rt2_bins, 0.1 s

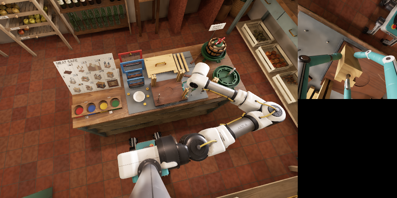R 397 -386 126, -1 1 -100, 1 100 1, 33, tips 0 -21 198, 21 13 199, -20 12 199. Base. Camera 53 -23 1070, 35 -7 -93, -21 -98 -1

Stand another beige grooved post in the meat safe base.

0 128 129 128 128 128 128 228 128 128 128 128 128 128 128 128 128 128 128 128
